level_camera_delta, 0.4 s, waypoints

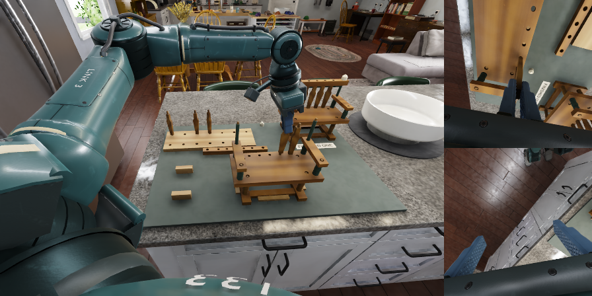R 450 93 -30, 0 100 0, -81 0 59, 110. L 178 295 429, 26 96 1, -7 1 100, 8. Base. Head 36 41. Camera 501, 0 65 76, 100 0 0

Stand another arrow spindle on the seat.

R500500500 L501520500500500501492 B500500500
